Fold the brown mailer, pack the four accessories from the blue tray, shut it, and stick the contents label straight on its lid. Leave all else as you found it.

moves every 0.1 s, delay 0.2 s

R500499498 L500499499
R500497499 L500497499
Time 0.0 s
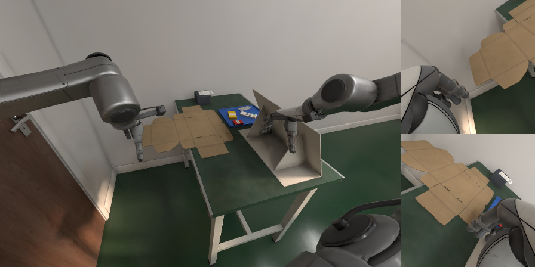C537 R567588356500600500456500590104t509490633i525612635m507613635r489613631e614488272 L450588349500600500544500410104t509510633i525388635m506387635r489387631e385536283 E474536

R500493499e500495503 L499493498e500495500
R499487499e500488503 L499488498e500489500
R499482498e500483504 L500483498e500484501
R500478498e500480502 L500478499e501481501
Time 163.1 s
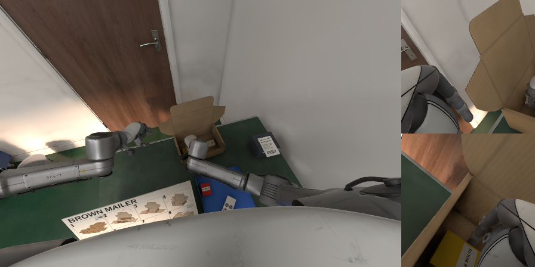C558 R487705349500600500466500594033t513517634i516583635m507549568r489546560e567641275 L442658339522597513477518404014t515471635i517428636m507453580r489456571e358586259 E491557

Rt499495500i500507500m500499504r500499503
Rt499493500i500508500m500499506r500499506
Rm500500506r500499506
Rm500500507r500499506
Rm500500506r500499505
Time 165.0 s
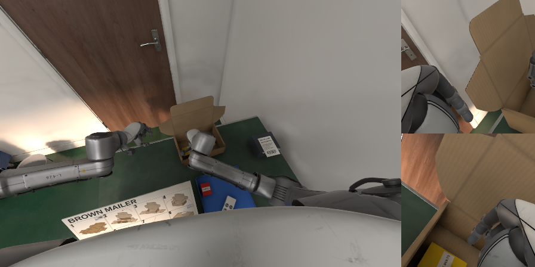C558 R492682341495600499468500595044t512509634i516592635m507547580r489544571e575641272 L442658339522597512477517404014t515471635i517428636m507453580r489456571e358586259 E491557

R527498454497503507500
R525500454497502507500t500498500i500503500
R521503453497502508500t500497500
R517506451497503508500e523492449
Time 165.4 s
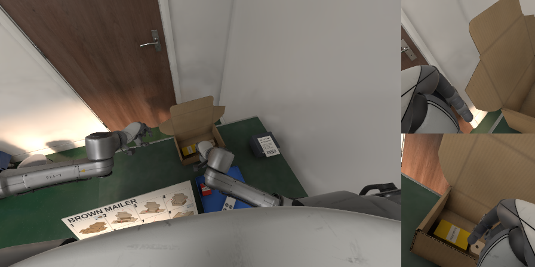C558 R502680323485599496471499596045t512509634i516592635m507547580r489544571e588642255 L442658339522597513477518404014t515471635i517428636m507453580r489456571e358586259 E491557

R514510450497503507500i500501500e520489449
R512515453498503507500e515488451
R508528466498502505500e507491462
R504537480499501503500e499496477
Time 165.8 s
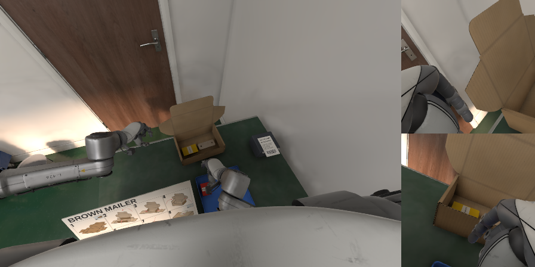C558 R508683302474596493475500597049t511506634i516595635m507547580r489544571e598638233 L442658339522597513477518404014t515471635i517428636m507453580r489456571e358586260 E491557

R502526491e498498489
R502509497e499499496
R501501499
hold
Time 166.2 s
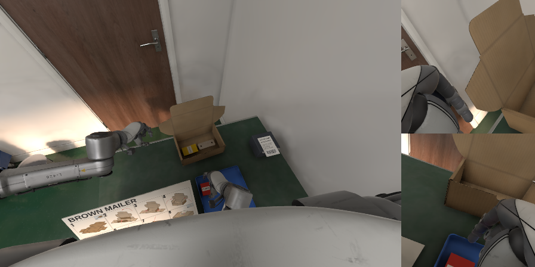C558 R509694295470595493477500597049t511506634i516595635m507547580r489544571e600636221 L442658340522597513477517404014t515471635i517428636m507453580r489456571e358586260 E491557

hold
hold
R500513500
R500526501500499500500
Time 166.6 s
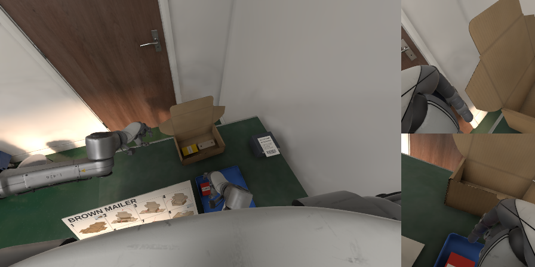C558 R509694295470595493477500597049t511506634i516595635m507547580r489544571e599636220 L442658340522597513477518404014t515471635i517428636m507453580r489456571e358586260 E491557

R501526500
R501519500
R501510499
hold
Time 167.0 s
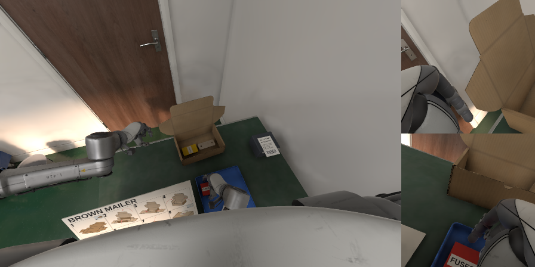C558 R509704295471595492476500597049t511506634i516595635m507547580r489544571e597637220 L442658339522597512477517404014t515471635i517428636m507453580r489456571e358586260 E491557

Rt500503500i500497500
Rt501504500i500495500
Ri500495500
Rt501505500i500495500
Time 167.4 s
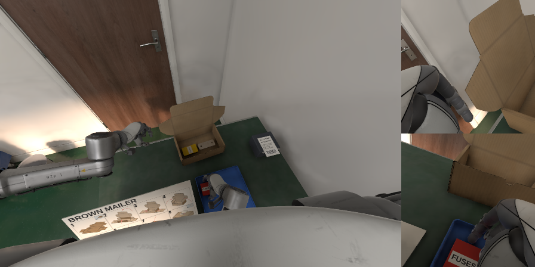C558 R509705295471595492476501597048t511506634i516594635m507547580r489544571e596637221 L442658340522597513477518404014t515471635i517428636m507453580r489456571e358586260 E491557

Ri500495500
Ri500495500
Rt501505500i500495500
Ri500495500
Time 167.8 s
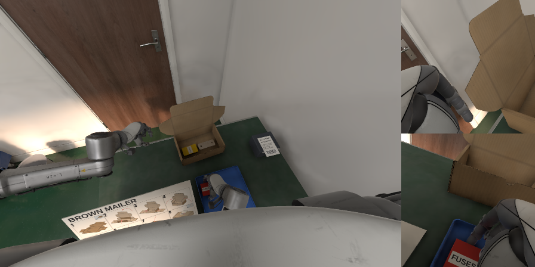C558 R509705295471595492476501597044t512507634i516588635m507547580r489544571e596637221 L442658340522597513477518404014t515471635i517428636m507453580r489456571e358586260 E491557

Ri500495500
Rt501505501i500495500
Ri500495500
Rt500501500i500499500
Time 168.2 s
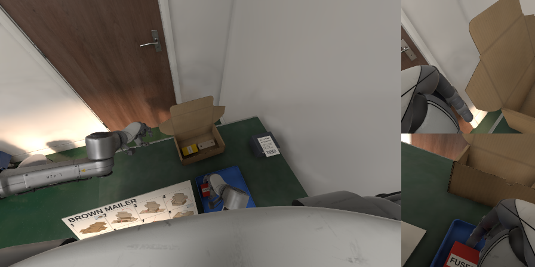C558 R509705295471595492476501597041t512508633i516584636m507547580r489544571e596637221 L442658340522597513477518404014t515471635i517428636m507453580r489456571e358586260 E491557

Rt500508500i500493499m500500499r500500499
Rt500515499i501486497m500500496r500500497
Rt501521498i502482496
Rt501521498m500500497r500500497
Rt501521498i502483497m500500497r500500497
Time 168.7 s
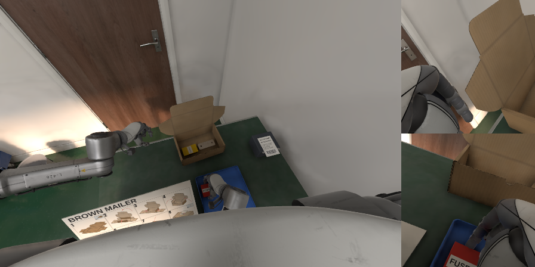C558 R509705295471595492476501597038t512509634i516580635m507547578r489544569e596637221 L442658340522597513477518404014t515471635i517428636m507453580r489456571e358586260 E491557

Rt501521498m500500497r500500497
Rt501521498m500500497r500501497
Rt501521498m500500497r500501497
Rt501521498m500500497r500501497
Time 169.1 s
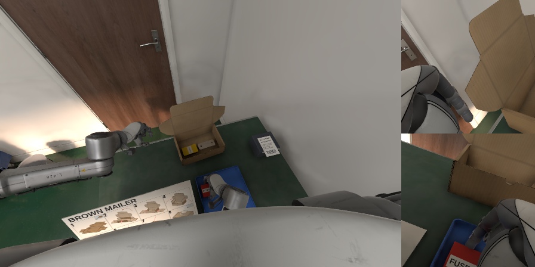C558 R509705295471595492476501597038t512509634i517580635m507547574r489544565e596637221 L442658340522597513477518404014t515471635i517428636m507453580r489456571e358586260 E491557

Rt501521498m500500497r500501497
Rt501521498m500501497
R501495500t501521498r500501498
R501484500t501521498m500501498r500501499
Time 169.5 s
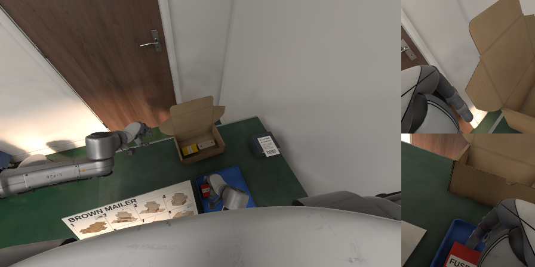C558 R509705295471595492476501597038t512509634i517580635m507547570r489546561e596637221 L442658340522597513477518404014t515471635i517428636m507453580r489456571e358586260 E491557

R500471500t501520498
R500460499500499501500t501520498e514496509
R500456506500498500500t501520498
R498459519500497500500t501520498
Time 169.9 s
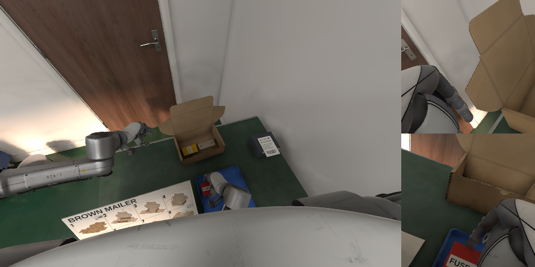C558 R509696295470595492476500597038t512510634i517581635m507548568r489547560e598636220 L442658339522597513477517404014t515471635i517428636m507453580r489456571e358586260 E491557

R495469533500497500500t501520498
R492482544500497500500t501520498
R489491548t501520498e492505555
R485495548500498500500t501520498e488504554
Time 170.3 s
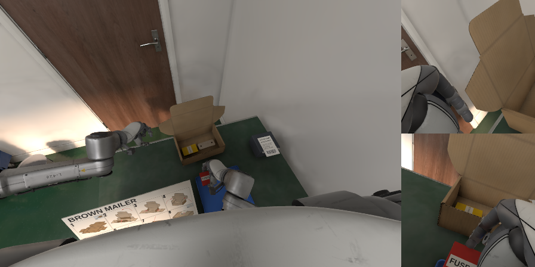C558 R507681306471595492472500596038t512510634i517581635m507548567r489547560e602637232 L442658340522597513477518404014t515471635i517428636m507453580r489456571e358586260 E491557

R481497546500498500500t501520498
R478499544500498500500t501520498
R476500544501498500500t501520498
R475501543501498500500t501520498
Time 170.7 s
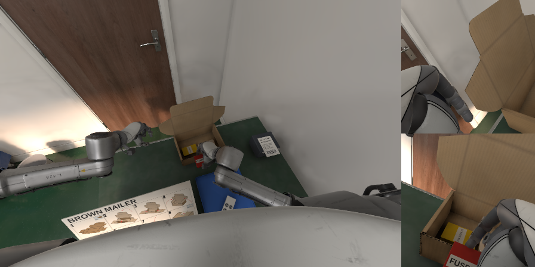C558 R500680326471595490469501595038t512510634i517581635m507548567r489547560e596639254 L442658339522597513477517404014t515471635i517428636m507453580r489456571e358586259 E491557

R477507540t501520498
R480516534500499500500t501520498e477497531
R487517523t501520498
R495508510501500501500t501520498
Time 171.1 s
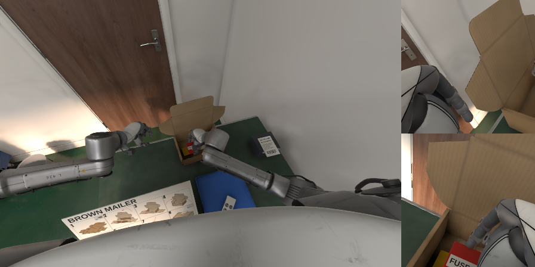C558 R490683345472595489467501594038t512510634i517581635m507548567r489547560e585639272 L442658339522597513477517404014t515471635i517428636m507453580r489456571e358586259 E491557

Rt501520498
Rt501520498
R502499498501500500500t501520498
R501500499t501520498
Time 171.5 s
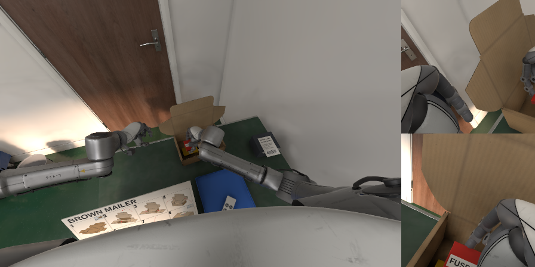C558 R487686349471595489466501594038t512510634i517581635m507548567r489547560e581638277 L442658339522597513477518404014t515471635i517428636m507453580r489456571e358586259 E491557

Rt501520498
Rt501520498
R501503499t501520498
R500521502t501520498
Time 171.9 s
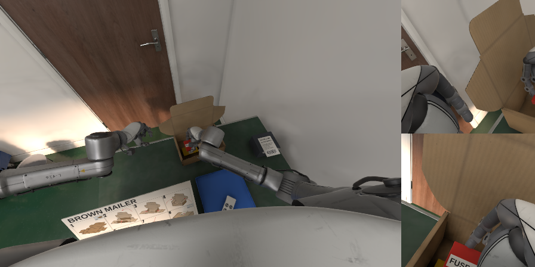C558 R487686349471595489466500594038t512510634i517581635m507548567r489547560e581638277 L442658339522597512477517404014t515471635i517428636m507453580r489456571e358586259 E491557

R499538504t501520498
R499534503t501520498
R501522500t500515499i501486498
R501510499t500505500i500495500
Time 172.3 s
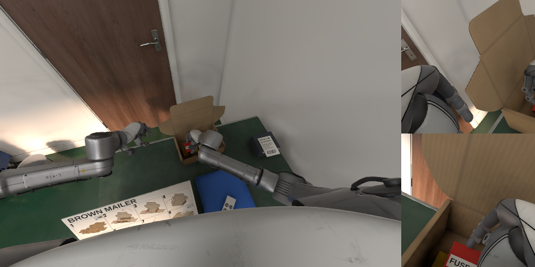C558 R487697350471595489466501594038t512510634i517581635m507548567r489547560e578639276 L442658339522597513477518404014t515471635i517428636m507453580r489456571e358586259 E491557

Rt500499500i500501500
hold
Rt500499500
Rt500499500i500500499
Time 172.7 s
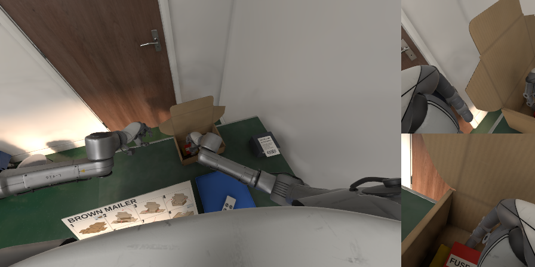C558 R486701351471595489466500594040t512509634i516583636m507548567r489547560e576640275 L442658339522597513477518404014t515471635i517428636m507453580r489456571e358586259 E491557

R501499499t499497500i500502500
Rt499494500i500509500m500499504r500499503
Rt499493500i500514500m500499506r500499505
Rt499496500i500510500m500500506r500499506
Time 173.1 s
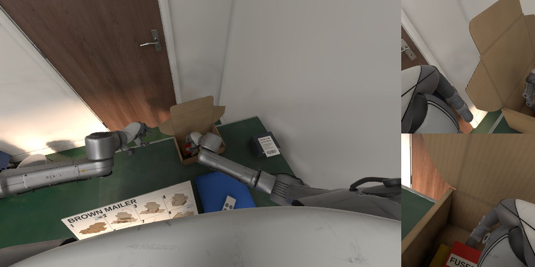C558 R487701350471595489466500594044t511506634i516584635m507548568r489546560e576640275 L442658339522597513477517404014t515471635i517428636m507453580r489456571e358586259 E491557

Rt500499500m500500507r500499506
Rt501502500m500500506r500499505
Rt501503500m500500505r500499504
Rt501503500
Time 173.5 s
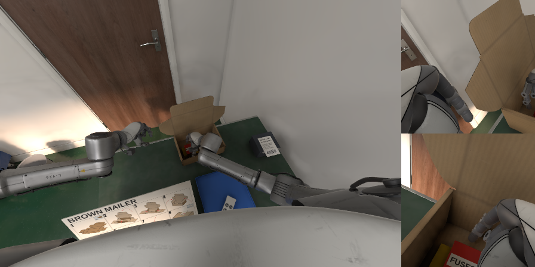C558 R487701350471595489466500594054t511501634i516596635m507547577r489545568e576640275 L442658339522597513477518404014t515471635i517428636m507453580r489456571e358586259 E491557

hold
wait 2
R501477499
R503455497e515493510
R511452488501497499500
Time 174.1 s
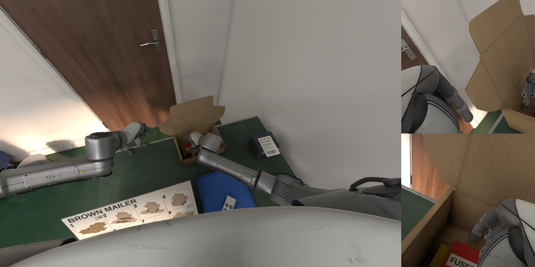C558 R487700350471595489466500594051t511505634i516596635m507547580r489544571e576640275 L442658339522597513477517404014t515471635i517428636m507453580r489456571e358586259 E491557

R520460478501493498500
R528475469502490497500
R533488462503488496500
R536495459503487496500
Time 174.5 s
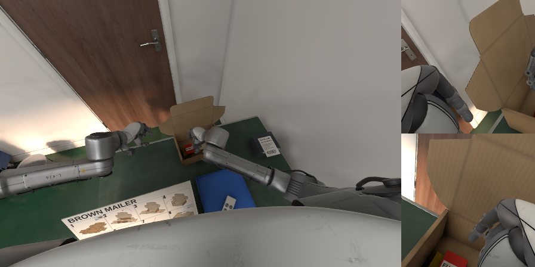C558 R492681344474596490460499592051t511505634i516596635m507547580r489544571e587637276 L442658339522597513477518404014t515471635i517428636m507453580r489456571e358586259 E491557

R537497459503486496500t501502500i500498500
R535498457502486496500t501505500i500495500e545479485
R532499455502486496500t501505500i500495500e541478483
R528501453503487496500t501505500i500495500e536479480
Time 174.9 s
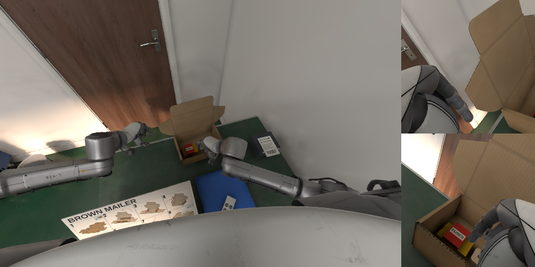C558 R507679327482598492444497582049t511506634i516595635m507547580r489544571e605632268 L442658339522597513477518404014t515471635i517428636m507453580r489456571e358586259 E491557

R525502451503487496500t501505500i500496500e532480478
R523503450503487496500t500505500i500495500
R521504449503487496500t500500501i500499500
R521505448502487496500t499500500i500498500
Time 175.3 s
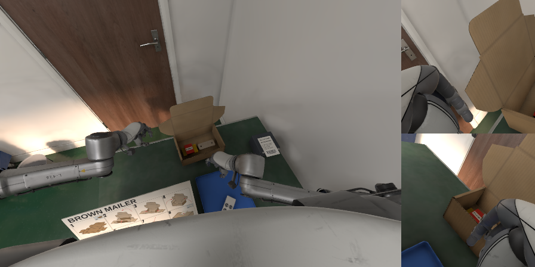C558 R519680308490599494429497570039t512513634i516589635m507547580r489544571e621623258 L442658339522597513477517404014t515471635i517428636m507453580r489456571e358586259 E491557

R521505449502487496500i500501500
R521506450503487496500
R519510452503487497500
R514525464502491498500
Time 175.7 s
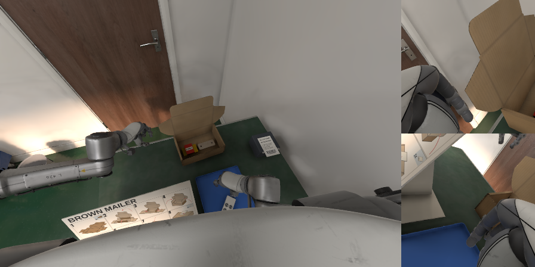C558 R528682286497600498416499555038t512513634i516587635m507547580r489544571e630616246 L442658339522597513477517404014t515471635i517428636m507453580r489456571e358586260 E491557

R509536478501495498500
R504526489500497499500
hold
hold
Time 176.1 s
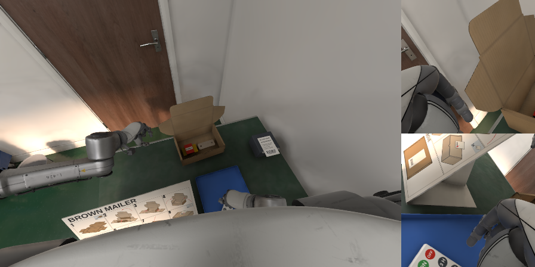C558 R534693273500600500410500544038t512513634i516588635m507547580r489544571e633612236 L442658340522597513477518404014t515471635i517428636m507453580r489456571e357586260 E491557

hold
R501514499
R501527499
R500526499
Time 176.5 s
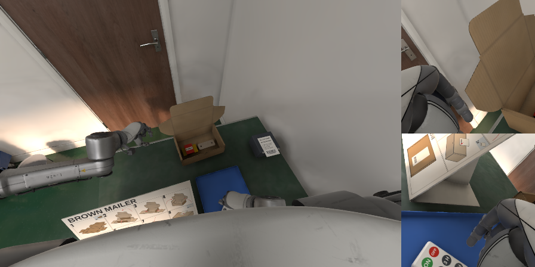C558 R534695273500600500410500543038t512513634i516588635m507547580r489544571e633613235 L442658339522597512477517404014t515471635i517428636m507453580r489456571e358586260 E491557

R500519499
R500510499
hold
hold
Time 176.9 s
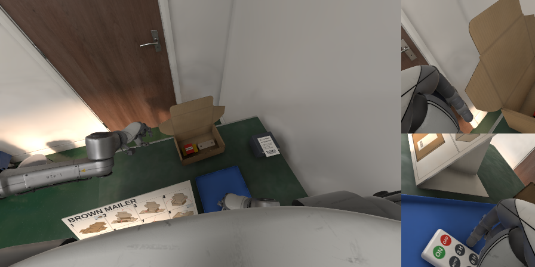C558 R534705273500600500410500543038t512513634i516588635m507547580r489544571e629617234 L442658340522597513477517404014t515471635i517428636m507453580r489456571e358586260 E491557

Ri500498500
Rt501503500i500495500
hold
Ri500495500
Rt500502500i500495500
Rt500502500i500495500
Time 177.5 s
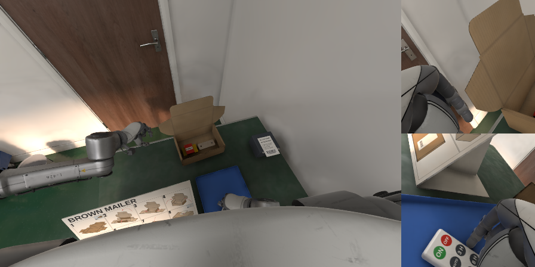C558 R534705273500600500410500544034t513516634i516585635m507547580r489544571e629617233 L442658340522597513477517404014t515471635i517428636m507453580r489456571e358586260 E491557

Rt500502500i500495500
Rt500503500i500495500
Rt500503500i500495500
Rt500504500i500494500
Rt500504500i500494500
Rt500499500i501497500
Rt500506499i501492498m500500499
Rt501513498i502485497m500500496r500500497
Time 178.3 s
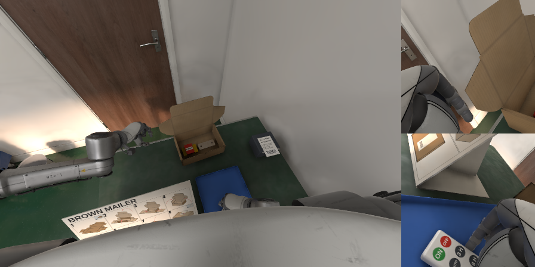C558 R534705273500600500410499543027t514521634i516580636m507547580r489544571e629617233 L442658340522597513477517404014t515471635i517428636m507453580r489456571e358586260 E491557

Rt501519496i502481495
Rt501519497m500500497r500500497
Rt501519496i502481495m500500497r500500497
Rt501519496m500500497r500500497
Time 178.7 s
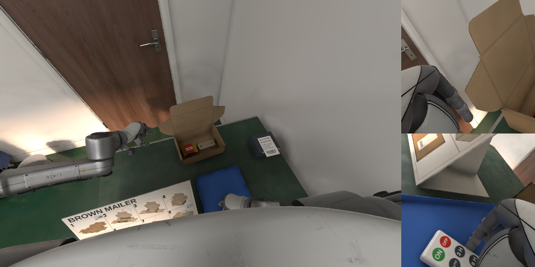C558 R534705273500600500410500544024t514522634i516577635m507547576r489544568e629617233 L442658340522597513477517404014t515471635i517428636m507453580r489456571e358586260 E491557

Rt501518496i503481496m500500497r500501497
Rt501519496m500500497r500501497
Rt501519496m500500497r500501497
R501499499t501518496m500500497r500501497
